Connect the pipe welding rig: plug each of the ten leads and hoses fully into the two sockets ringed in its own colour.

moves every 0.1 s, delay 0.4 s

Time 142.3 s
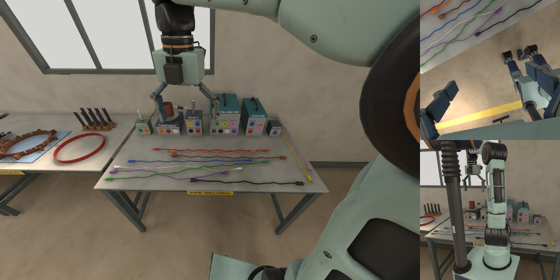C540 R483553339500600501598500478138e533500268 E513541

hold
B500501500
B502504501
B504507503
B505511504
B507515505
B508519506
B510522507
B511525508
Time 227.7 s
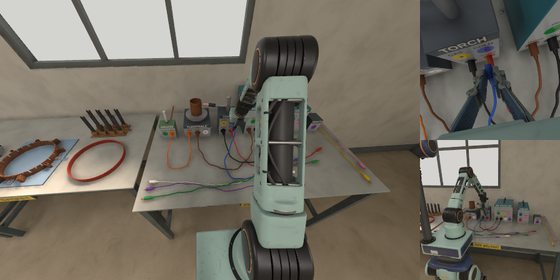C545 R537639420497591542600500507014e532520323 E496546

R502500508
R501500507
R500500507
R499500507
R499499509
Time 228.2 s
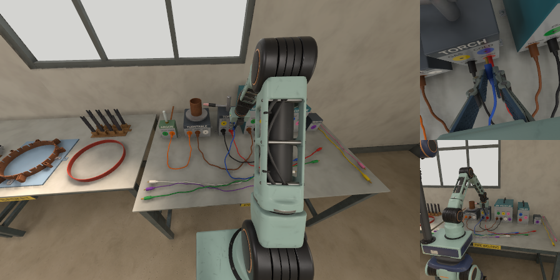C545 R537639422497591542600500507014e532521324 E496546

R499499511
R499500513501500500500
R499499512503500500500
R499498514505500500500
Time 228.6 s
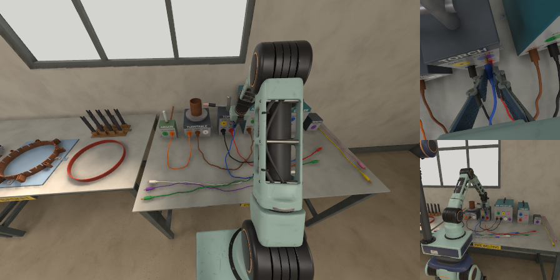C545 R537639425497591542600500507014e532523327 E496546

R499497517505500500500
R499496518505500500500
R499496516
R499496516506501500500
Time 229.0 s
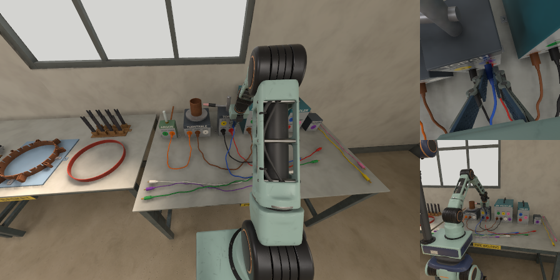C545 R537639428497591542600500507014e531524328 E496546

hold
hold
R500498508502500500500
R500500502499500500512
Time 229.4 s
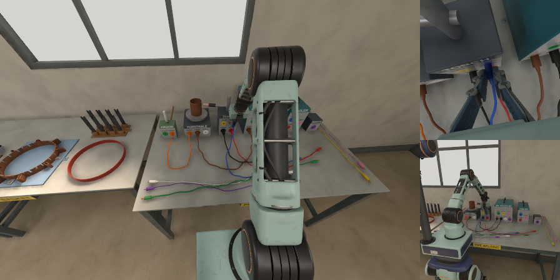C545 R537639429497590542600500507014e531525329 E496546

R500501500499500500500
hold
hold
R500499499
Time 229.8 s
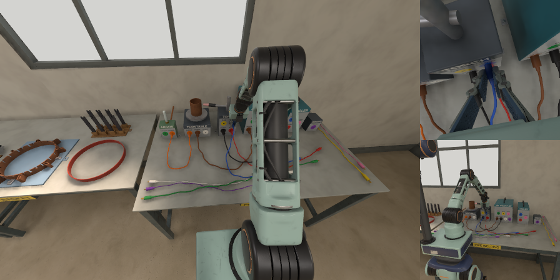C545 R537639429497590543600500507014e531524329 E496546

R500495497
R499490492500499500500
R495483482500496500500
R490479472500492500500
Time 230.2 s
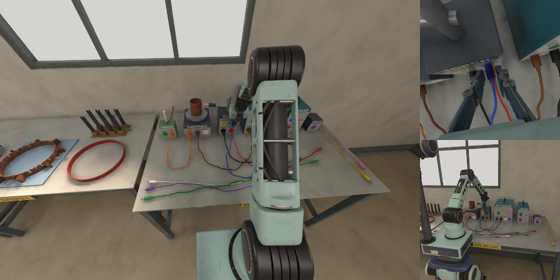C545 R537639428497591542600500507026e531525328 E496546

R481480462500487500500
R472485456499483500500
R461495458499480500500
R453504462499480500500
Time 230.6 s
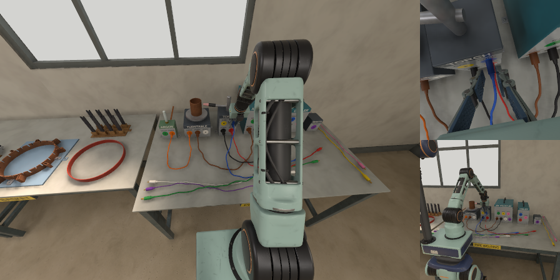C545 R536635424496591542600500510026e532520324 E496546

R447511464499480501500
R446512466500480501500
R447513467500480500500
R446513467499479500500
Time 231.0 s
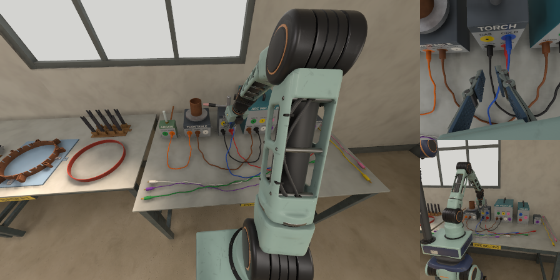C545 R522629405485591539593499536026e534510309 E496546

R445514466499479501500
R447514467499480501500
R447513466500480501500
R446512466500480500500
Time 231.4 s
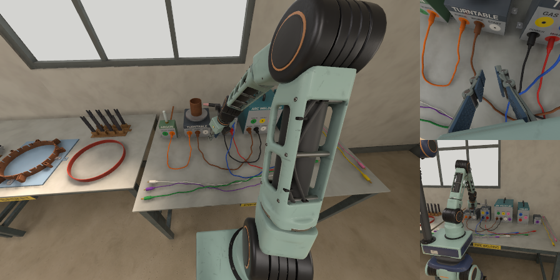C545 R502634392476591535581499559026e533509308 E496546

R446513466500480500500
R445514466499479501500
R447513467499480501500
R447513467500480501500
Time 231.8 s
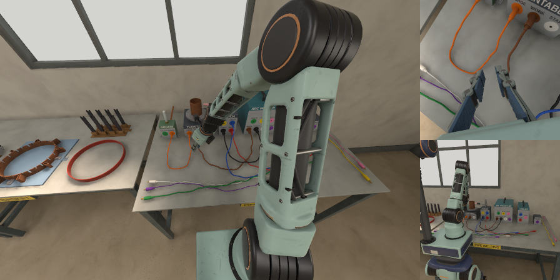C545 R478640378466591525559500581026e531510310 E496546

R448513467500480500500
R450512469500482500500
R458510473500485501500
R465508477500487501500
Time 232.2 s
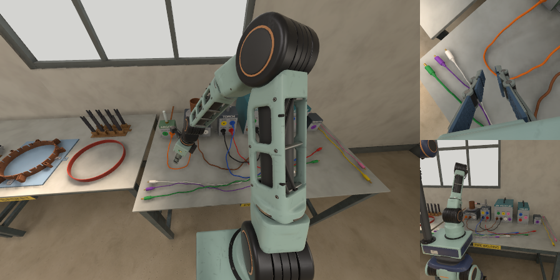C545 R454645363460591513532500595026e523514316 E496546

R476505485500491501500
R486503491500495500500
R494501496
hold
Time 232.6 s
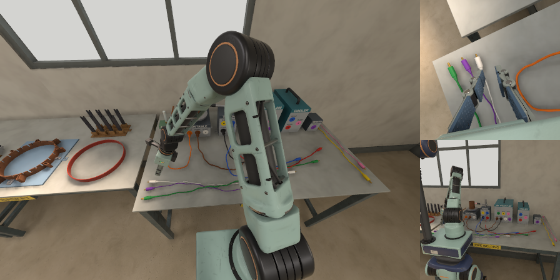C545 R431651349458591502503500600026e509521321 E496546

hold
hold
R500506499
R499512499
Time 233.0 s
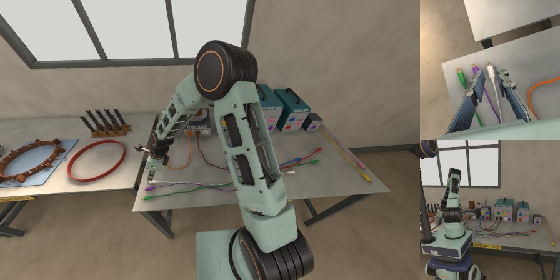C545 R426652345458591499497500600026e507522321 E496546

R499519499
R499524499500500501500
R500523499
R500518500
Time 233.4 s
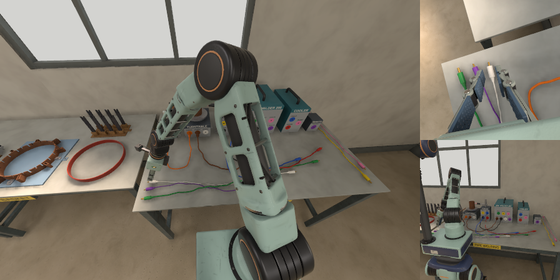C545 R426654345458591499497500600026e506524323 E496546

R500511500
R500506500
hold
hold
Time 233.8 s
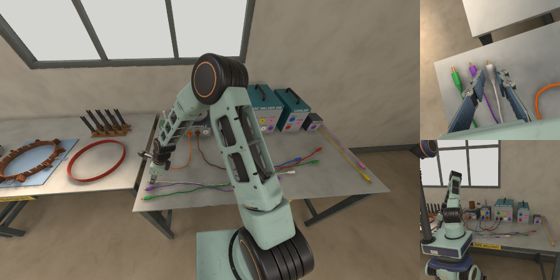C545 R425662345458591498497500600026e504529327 E496546

R500501500500500500474
hold
hold
hold
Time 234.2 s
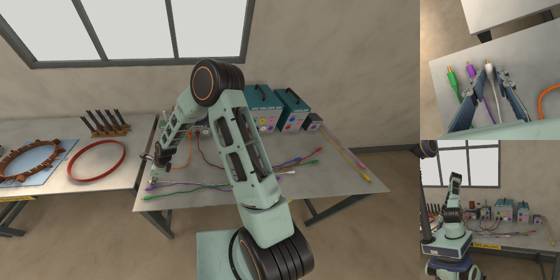C545 R425666345457590499497500600026e503531329 E496546

hold
hold
hold
hold
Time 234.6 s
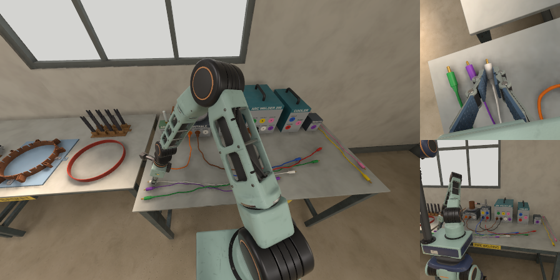C545 R425666345457590499497500600015e503531328 E496546

R501495501500501500500
R504489504500503500500
R512480513500509499500
R521475522500516499500
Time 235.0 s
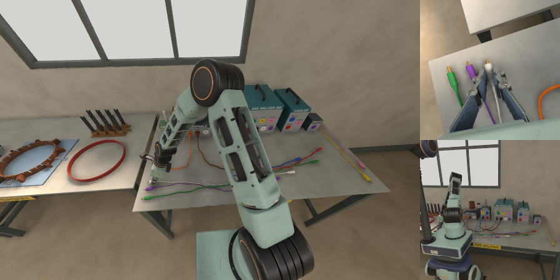C545 R425666345457590499497500600014e503531328 E496546

R531475533500523500500
R540480541500528500500
R545487547500530500500
R546492548500530500500
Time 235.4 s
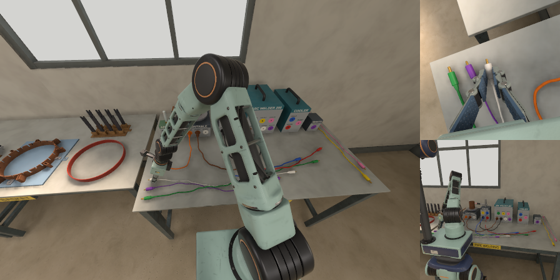C545 R428661347458591502503500600014e505527325 E496546

R548494550500531499500
R548495549500531499500
R547495548501530499500
R548495548501530499500e481502495
